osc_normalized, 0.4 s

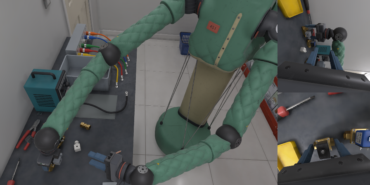R 1070 -292 41, 12 -17 -98, -84 -54 -1, 68. L 972 -100 176, 27 -95 -13, -18 -19 96, 38. Camera 1147 204 940, -55 -38 -74, -62 78 7

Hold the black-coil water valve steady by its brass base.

[0.001, 0.002, -0.003, 0.000, 0.000, 0.000, 0.50, 0.000, 0.001, 0.000, 0.000, 0.000, 0.000, 0.31]
